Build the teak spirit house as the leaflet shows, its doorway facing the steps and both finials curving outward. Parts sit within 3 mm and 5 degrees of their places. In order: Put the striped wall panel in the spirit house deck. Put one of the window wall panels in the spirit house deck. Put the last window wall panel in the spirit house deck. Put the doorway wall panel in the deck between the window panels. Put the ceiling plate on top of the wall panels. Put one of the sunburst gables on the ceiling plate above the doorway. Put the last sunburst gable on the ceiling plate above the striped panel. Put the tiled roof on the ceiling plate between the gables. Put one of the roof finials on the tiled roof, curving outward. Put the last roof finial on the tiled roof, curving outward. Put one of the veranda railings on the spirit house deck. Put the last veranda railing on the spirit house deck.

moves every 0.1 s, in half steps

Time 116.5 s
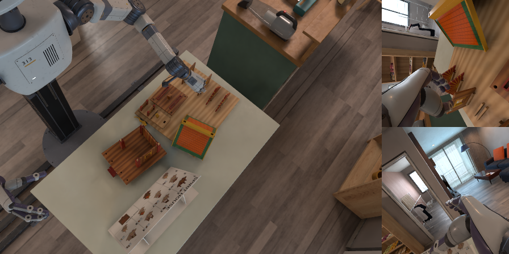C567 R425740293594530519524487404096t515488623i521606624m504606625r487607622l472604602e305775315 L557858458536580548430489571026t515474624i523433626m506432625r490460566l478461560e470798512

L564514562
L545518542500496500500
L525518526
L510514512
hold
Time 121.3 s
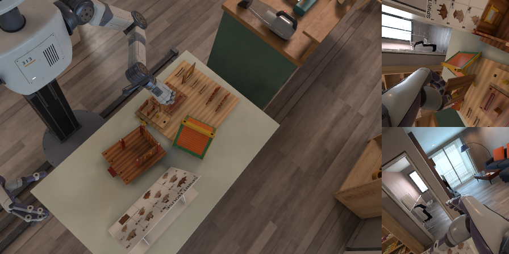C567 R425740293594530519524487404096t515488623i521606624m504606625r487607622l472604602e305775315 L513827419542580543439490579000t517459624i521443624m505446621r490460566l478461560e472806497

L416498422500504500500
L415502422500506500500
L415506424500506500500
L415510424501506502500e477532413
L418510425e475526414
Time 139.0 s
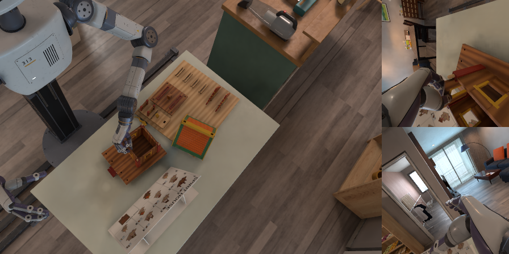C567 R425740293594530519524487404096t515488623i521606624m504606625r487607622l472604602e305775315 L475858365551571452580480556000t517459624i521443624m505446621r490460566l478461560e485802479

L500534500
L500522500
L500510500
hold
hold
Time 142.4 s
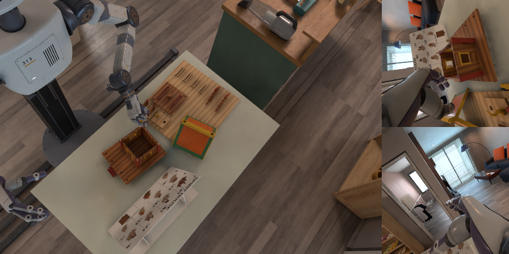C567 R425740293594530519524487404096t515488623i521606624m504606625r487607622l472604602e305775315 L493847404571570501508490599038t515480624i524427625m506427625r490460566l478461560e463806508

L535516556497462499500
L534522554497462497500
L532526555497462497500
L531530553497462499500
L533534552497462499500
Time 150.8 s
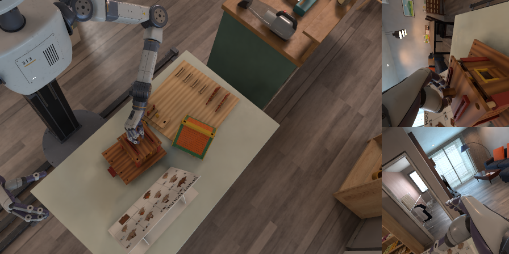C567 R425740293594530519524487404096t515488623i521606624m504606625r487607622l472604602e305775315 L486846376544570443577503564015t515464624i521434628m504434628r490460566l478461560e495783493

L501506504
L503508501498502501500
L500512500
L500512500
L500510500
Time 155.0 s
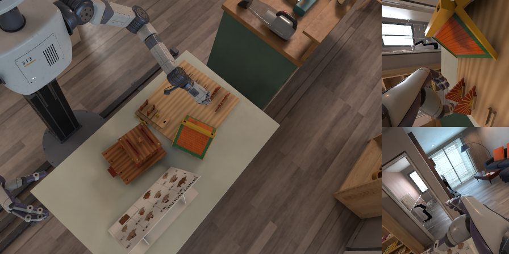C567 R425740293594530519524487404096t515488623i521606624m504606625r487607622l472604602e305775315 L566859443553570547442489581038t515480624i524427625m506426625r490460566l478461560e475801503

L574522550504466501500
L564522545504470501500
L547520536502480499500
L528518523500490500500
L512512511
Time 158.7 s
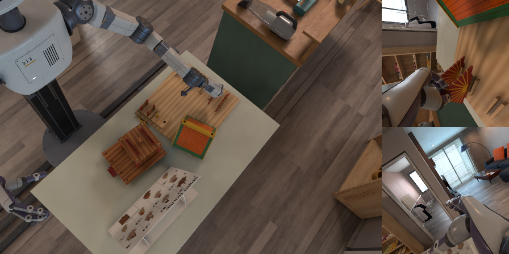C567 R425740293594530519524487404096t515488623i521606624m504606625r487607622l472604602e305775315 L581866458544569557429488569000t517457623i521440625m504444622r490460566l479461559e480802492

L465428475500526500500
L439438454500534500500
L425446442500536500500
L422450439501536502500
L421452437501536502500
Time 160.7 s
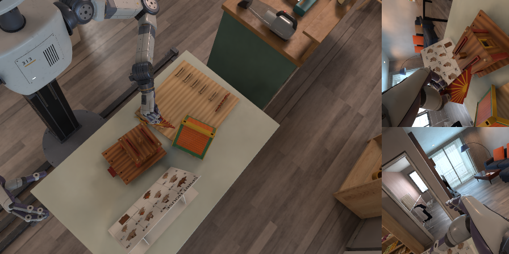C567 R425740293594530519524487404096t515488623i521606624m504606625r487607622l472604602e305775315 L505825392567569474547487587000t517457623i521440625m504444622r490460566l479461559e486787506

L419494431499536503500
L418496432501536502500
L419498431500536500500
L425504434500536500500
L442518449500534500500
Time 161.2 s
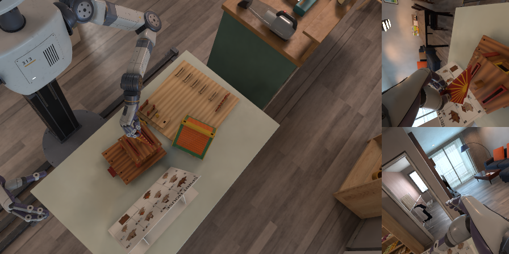C567 R425740293594530519524487404096t515488623i521606624m504606625r487607622l472604602e305775315 L483825373555569454573487567000t517457623i521440625m504444622r490460566l479461559e489794489

L463534470501528502500
L483540486499518503500
L495536497498510501500
L501522502
hold
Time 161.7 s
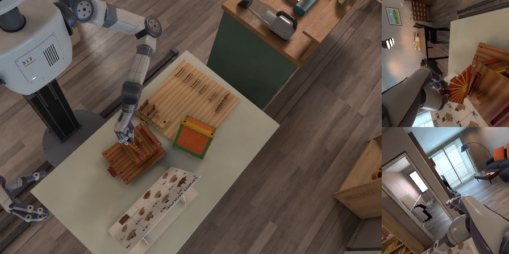C567 R425740293594530519524486404096t515488623i521606624m504606625r487607622l472604602e305775315 L478833368547569446582487556000t517457623i521440625m504444622r490460566l479461559e489795486

hold
hold
hold
L500500500501502502500
L503502501503506501500
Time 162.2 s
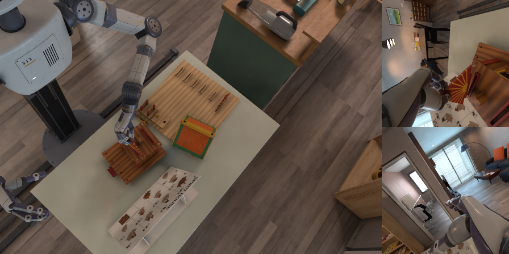C567 R425740293594530519524487404096t515488623i521606624m504606625r487607622l472604602e305775315 L478833368547570446582488555000t517457623i521440625m504444622r490460566l479461559e490795486

L503502501502506499500
L502502499502506499500
L502502499503506501500
L502502499501506502500
L503502501501506502500
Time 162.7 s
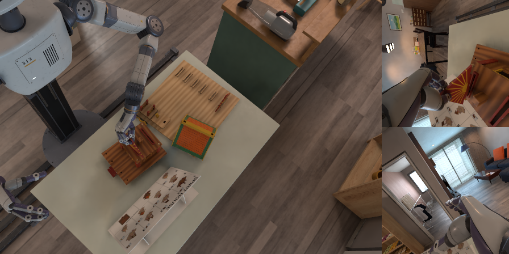C567 R425740293594530519524487404096t515488623i521606624m504606625r487607622l472604602e305775315 L478834368543571444585487550000t517457623i521440625m504444622r490460566l479461559e491793486

L501502502502506499500
L502500499502506499500
L502500499
L502500499501506502500
L501504502503506501500
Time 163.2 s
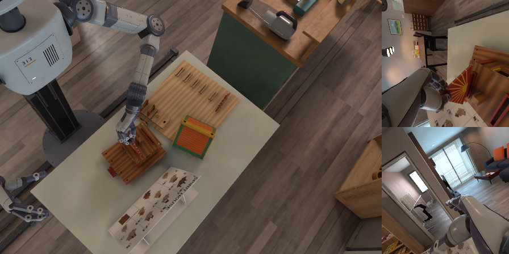C567 R425740293594530519524487404096t515488623i521606624m504606625r487607622l472604602e305775315 L479834369540572443588487546000t517457623i521440625m504444622r490460566l479461559e493791485

L503506501502504499500
L500508500
L500508500500502500500
L500510500
L500512500
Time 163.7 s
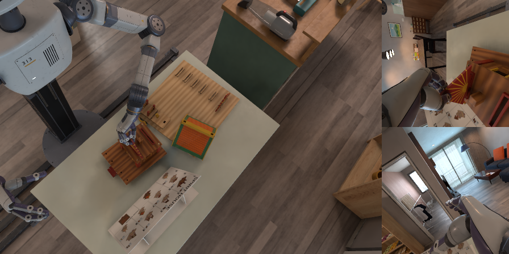C567 R425740293594530519524487404096t515488623i521606624m504606625r487607622l472604602e305775315 L479836369539572443589487544000t517457623i521440625m504444622r490460566l479461559e493791485

L500512500
hold
hold
Lt498496499i500508498m501508496
Lt499498499i500504499m500504498
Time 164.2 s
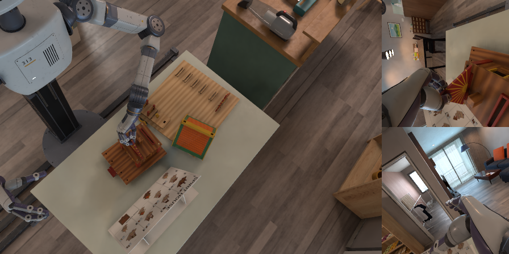C567 R425740293594530519524487404096t515488623i521606624m504606625r487607622l472604602e305775315 L479838369539572443589487543001t517459624i521440625m504445621r490460566l479461559e493792485

Lt500500499i500499500m500499500
L500498500t500500499i500496500m499496501
L495488506t500502499i500494500m499494500
L490472516t499514501i500489501m500487502
L483456526500498500500t498515501i501491500m502489502
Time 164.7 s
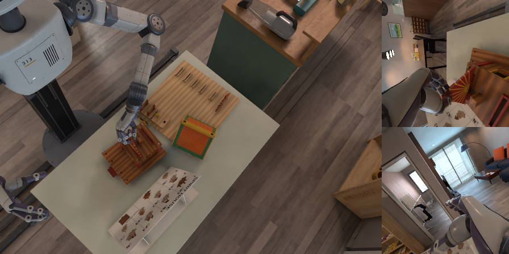C567 R425740293594530519524487404096t515488623i521606624m504606625r487607622l472604602e305775315 L478834371539572443589486544019t517467623i521431625m503435623r490460566l479461559e493791486

L481448533500492500500i502497500m502494502
L497458539500482500500m502499502
L521474540500470500500t499502500i502502500m501500501
L549498543500464500500
L566514544500462500500
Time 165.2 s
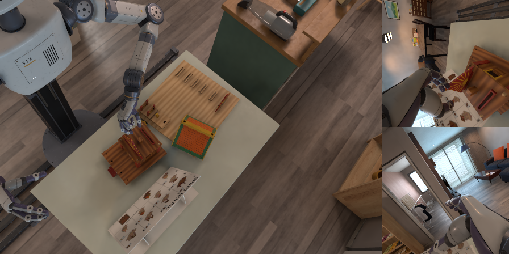C567 R425740293594530519524487404096t515488623i521606624m504606625r487607622l472604602e305775315 L483827382551572453577486563029t515475624i524431625m506431625r490460566l479461559e491787496

L577524545500462500500
L578526542497462499500
L581528544499462498500
L579528544499464498500
L581528544499462498500
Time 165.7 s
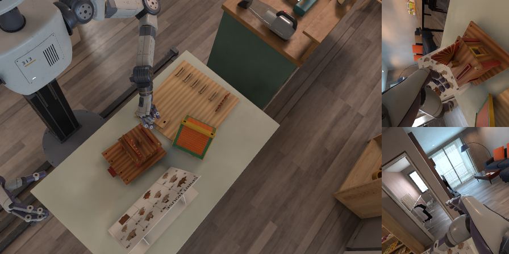C567 R425740293594530519524487404096t515488623i521606624m504606625r487607622l472604602e305775315 L504834394564571472551487585029t515475624i524431625m506431625r490460566l479461559e487784507

L581528544499462498500
L580528542500462500500
L581526544499462498500
L580526542499464498500
L581528544499462498500
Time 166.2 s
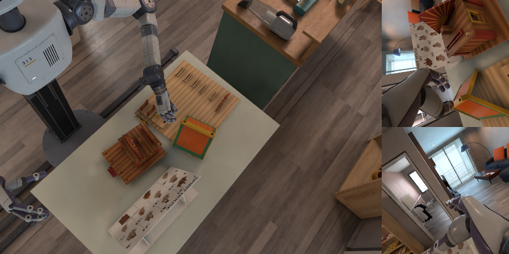C567 R425740293594530519524487404096t515488623i521606624m504606625r487607622l472604602e305775315 L526841406570571495520487597029t515475624i524431625m506431625r490460566l479461559e483786510

L583528543500462500500
L583528543502462499500
L583526543501462497500
L580526542501462497500
L580526542499464498500
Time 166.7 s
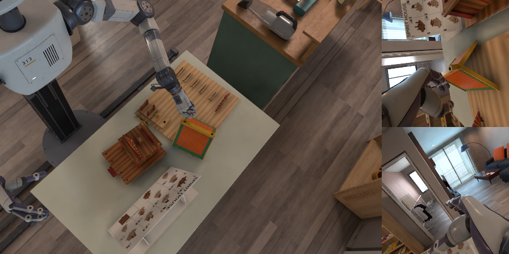C567 R425740293594530519524487404096t515488623i521606624m504606625r487607622l472604602e305775315 L548848418568571520486487598029t515475624i524431625m506431625r490460566l479461559e480793507

L582526541499464498500
L583528543501462497500
L585526542501462497500
L584528541500462500500
L586526540499462498500
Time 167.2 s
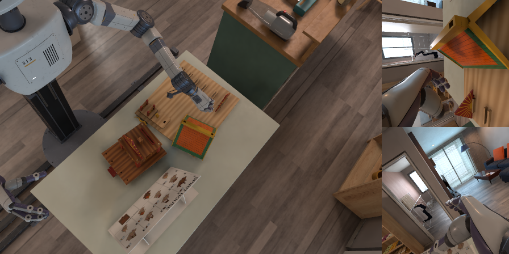C567 R425740293594530519524487404096t515488623i521606624m504606625r487607622l472604602e305775315 L569856431558570541453487587029t515475624i524431625m506431625r490460566l479461559e481800496

L585526542501462497500
L585526542501464497500
L577526539499468498500
L568524535499472498500
L548522527502482499500
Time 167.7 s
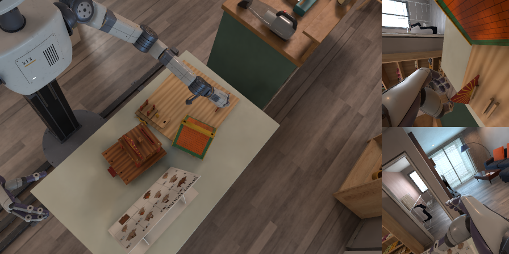C567 R425740293594530519524487404096t515488623i521606624m504606625r487607622l472604602e305775315 L589863442544570557429487570029t515475624i524431625m506431625r490460566l479461559e486802479

L528518516502490499500
L513510508
hold
hold
hold
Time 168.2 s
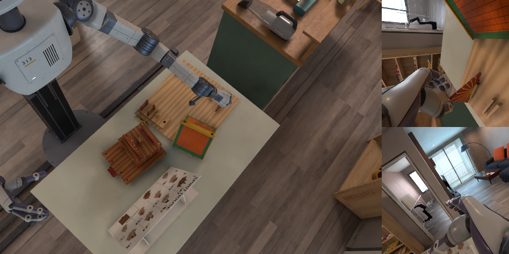C567 R425740293594530519524487404096t515488623i521606624m504606625r487607622l472604602e305775315 L591865444542569558428487568029t515475624i524431625m506431625r490460566l479461559e488801473

L506510506
L510522512
L513528515
L512530517
L511526515
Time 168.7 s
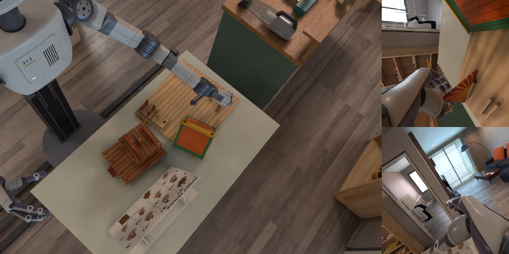C567 R425740293594530519524487404096t515488623i521606624m504606625r487607622l472604602e305775315 L594871447542569558428487568029t515475624i524431625m506431625r490460566l479461559e489800470

L508522512
L506512506
hold
hold
hold
Lt500493501i498504500m498505501
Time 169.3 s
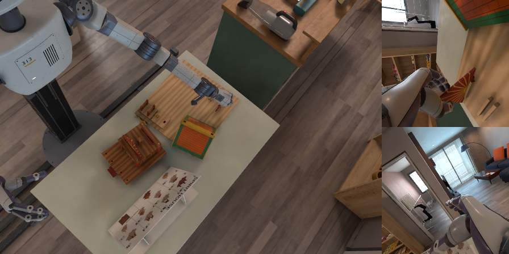C567 R425740293594530519524487404096t515488623i521606624m504606625r487607622l472604602e305775315 L595873449542569558428487568029t515475624i524431625m506431625r490460566l479461559e490799467

Lt501490501i498506500m498508498
Lt501489500i499506500m498508498
Lt502486498i499507499m500509497
Lt502487497i499508498m500507497
Li499508498m501507498
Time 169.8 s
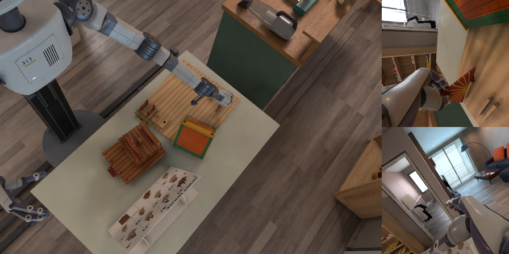C567 R425740293594530519524487404096t515488623i521606624m504606625r487607622l472604602e305775315 L595873449542569558428487568002t517459624i521441624m504443622r490460566l479461559e490800467

Lt501490497i499508498m500508497
Lt502485494i500508497m500508496
Lt502481492m500508495
Lt501480491m501508495
Lt501479491
Lt500479490
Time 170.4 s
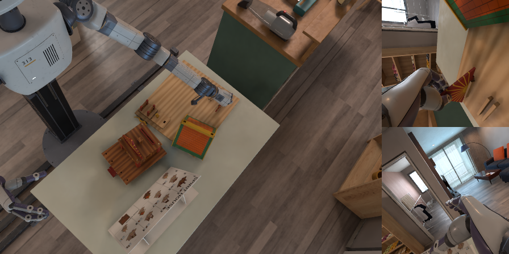C567 R425740293594530519524487404096t515488623i521606624m504606625r487607622l472604602e305775315 L595873449542569558428487568000t517458623i522442624m504444622r490460566l479461559e490799467

L500498500
L500484500
L500464500
L496442499497508499500
L488426495499520498500
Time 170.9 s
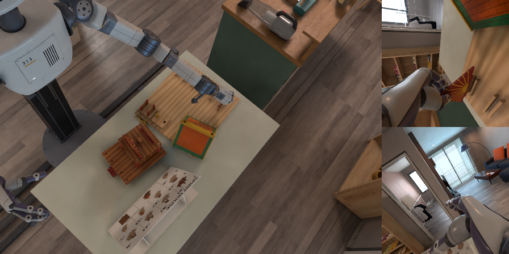C567 R425740293594530519524487404096t515488623i521606624m504606625r487607622l472604602e305775315 L595866448544569557429488569000t517457623i522441624m504444622r490460566l479461559e489800474

L464430484500530500500
L442442468500536500500
L428452458501538502500
L424454453501538502500
L422456453501540502500
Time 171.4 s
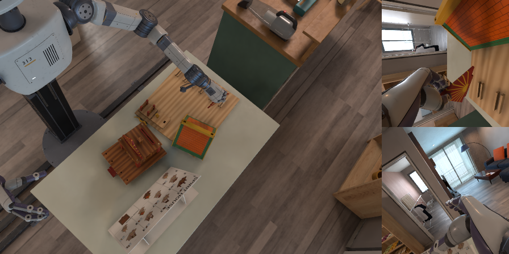C567 R425740293594530519524487404096t515488623i521606624m504606625r487607622l472604602e305775315 L581850439559569541454488588000t517457623i522440624m504444622r490460566l479461559e485796497

L420458454498540501500
L423458455498538501500
L422458453501538502500
L422458453501540502500
L422462453501540502500
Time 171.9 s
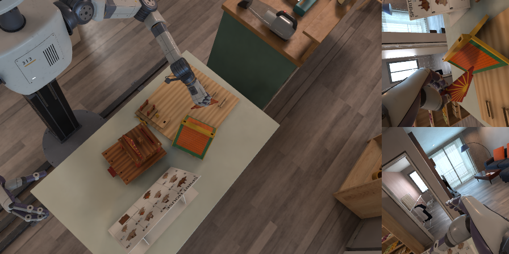C567 R425740293594530519524487404096t515488623i521606624m504606625r487607622l472604602e305775315 L560839426570569518487487598000t517457623i522440624m504444622r490460566l479461559e484785510

L422466453498540501500
L422470453498538501500
L422474451498538501500
L422478451501540502500
L421484449501540502500
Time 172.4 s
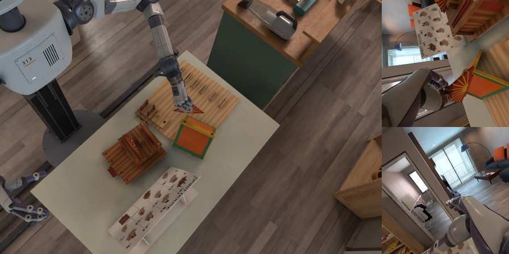C567 R425740293594530519524487404096t515488623i521606624m504606625r487607622l472604602e305775315 L540832413572569493522487597000t517457623i522440624m504444622r490460566l479461559e486776514

L421488449500538500500
L419494448498540501500
L419496450498540501500
L419498448501540502500
L418500446501540502500
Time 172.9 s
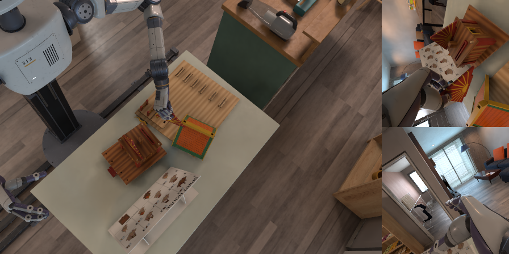C567 R425740293594530519524487404096t515488623i521606624m504606625r487607622l472604602e305775315 L518830399564569468555487583000t517457623i522440624m504444622r490460566l479461559e488776511

L421500448500538500500
L419502448500538500500
L424502453500536500500
L434506458500532500500
L455512470501522502500
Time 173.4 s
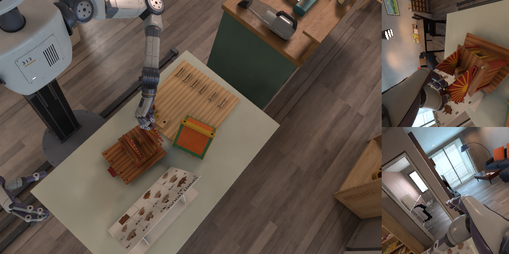C567 R425740293594530519524487404096t515488623i521606624m504606625r487607622l472604602e305775315 L497831385551569449579487561000t517457623i522440624m504444622r490460566l479461559e491781503

L474518483499512503500
L489514493
L497506499500502500500
hold
hold
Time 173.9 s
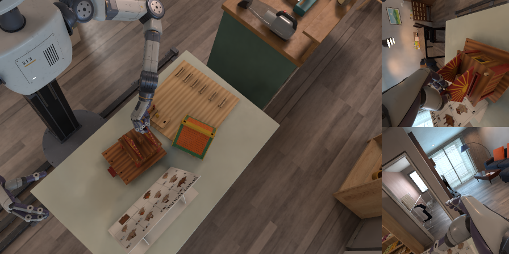C567 R425740293594530519524487404096t515488623i521606624m504606625r487607622l472604602e305775315 L494833383547570446582487556000t517457623i522440624m504444622r490460566l479461559e492783500

hold
L500502500500502500500
L503504501500504500500
L505506503503504501500
L505506503503504501500
L503508501
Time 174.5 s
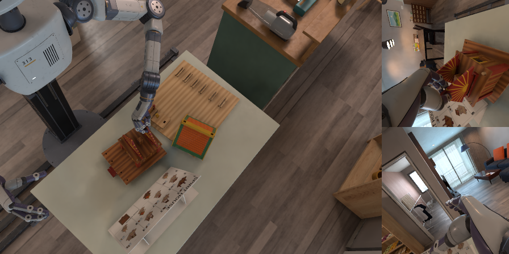C567 R425740293594530519524487404096t515488623i521606624m504606625r487607622l472604602e305775315 L495834383545571446584487553000t517457623i522440624m504444622r490460566l479461559e492782500

L500510500502502499500
L500510500
L500510500
L500510500
L500510500
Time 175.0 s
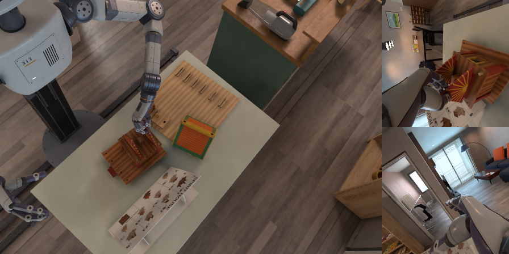C567 R425740293594530519524487404096t515488623i521606624m504606625r487607622l472604602e305775315 L495837383545571446584487552000t517457623i522440624m504444622r490460566l479461559e492783500

hold
L500502500
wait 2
Lt499497499i500504499m500504499
Lt501500500i500501500m500501500
Lt500502500i500498500m500498500
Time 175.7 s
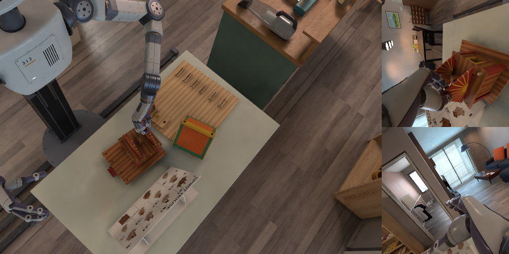C567 R425740293594530519524487404096t515488623i521606624m504606625r487607622l472604602e305775315 L495838383545571446584487552002t517459624i522440624m504444622r490460566l479461559e492784499

Lt500503499i500495500m500495500
Lt499514500i500488500m500487501
Lt498517501i501487501m501486503
Li501493501m502491502
Li501500501m502497502
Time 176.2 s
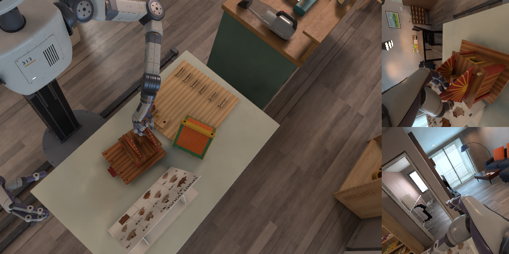C567 R425740293594530519524487404096t515488623i521606624m504606625r487607622l472604602e305775315 L495838383545571446584487552032t516475624i523427625m505429624r490460566l479461559e492784499

hold
Li500501500
hold
Lm500499500
L497492505
L491480511
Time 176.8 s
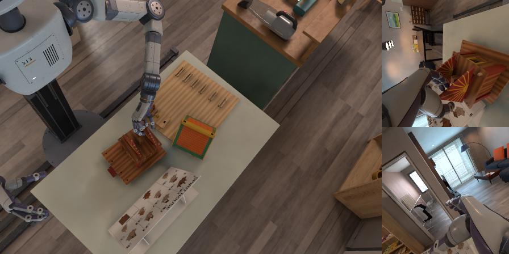C567 R425740293594530519524487404096t515488623i521606624m504606625r487607622l472604602e305775315 L494837384545571446584487553034t515478624i523429625m506428625r490460566l479461559e492783500

L485462519
L480442523501498502500
L502436520504490507500
L547442515510480512500
L587454510513472515500
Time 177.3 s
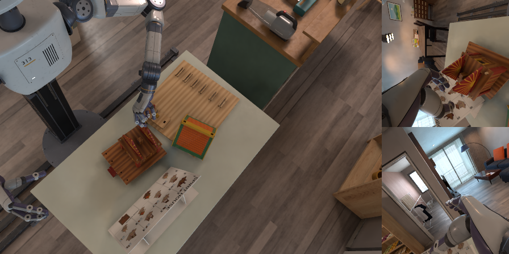C567 R425740293594530519524486404096t515488623i521606624m504606625r487607622l472604602e305775315 L498823389546576454579489560034t515478624i523429625m506428625r490460566l479461559e493776504

L606470511514472517500
L613488513512472519500
L615506512510470520500
L611526513510470518500
L605542513510472518500
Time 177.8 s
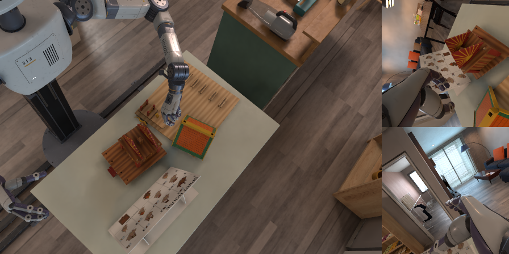C567 R425740293594530519524487404096t515488623i521606624m504606625r487607622l472604602e305775315 L527824393541587474562494578034t515478624i523429625m506428625r490460566l479461559e496774499

L600554512510472518500
L595564510508472518500
L587566508507474517500
L578564509507476515500
L559556507506482511500
